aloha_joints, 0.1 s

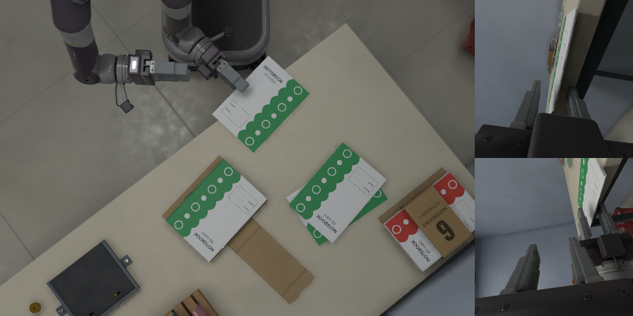R joints 13 52 24 87 -98 -93 -73, 468 -54 96, 7 100 0, 0 0 -100, 43. L joints -44 71 15 88 90 -90 -97, 485 85 5, 70 71 1, -1 2 -100, 38. Torso joints 667. Base. Camera 812 63 1362, -11 0 -99, 2 100 0
[-0.776, 1.231, 0.266, 1.541, 1.566, -1.579, -1.689, 0.40, 0.219, 0.901, 0.415, 1.523, -1.715, -1.617, -1.272, 0.46, 0.667, 0.000, 0.000, 0.000]

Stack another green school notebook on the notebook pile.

[-0.776, 1.225, 0.267, 1.545, 1.566, -1.573, -1.684, 0.00, 0.219, 0.901, 0.415, 1.523, -1.715, -1.617, -1.272, 0.46, 0.667, 0.000, 0.000, 0.000]
